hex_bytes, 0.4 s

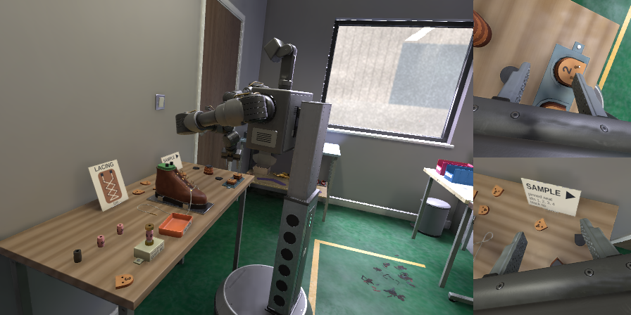R -193 288 1585, -66 74 -11, -16 0 99, 76. L 13 454 1488, 8 88 47, 99 0 -16, 60. Base. Camera 544, 2 26 97, 100 -9 0

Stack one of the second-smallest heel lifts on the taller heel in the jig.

8008008008008008004E56CB4FC7139C78784FF552800800800
